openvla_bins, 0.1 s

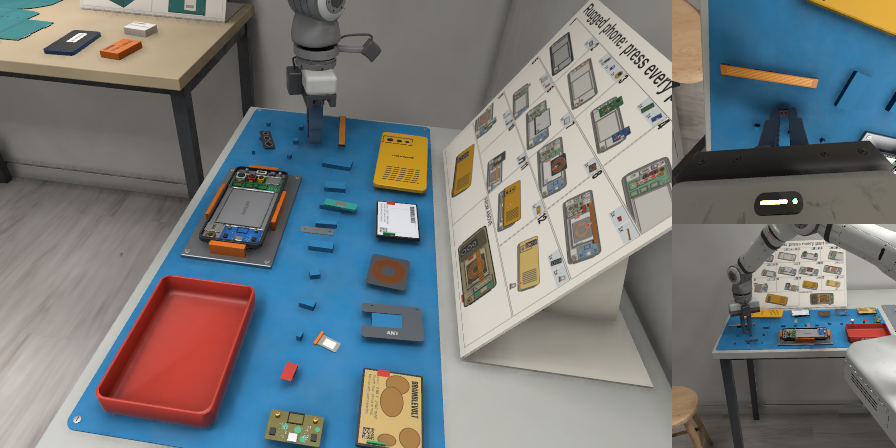R -38 -157 804, -5 78 63, 21 62 -75, 11. Camera 407, 5 -77 -64

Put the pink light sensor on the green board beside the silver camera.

128 125 126 128 128 128 21
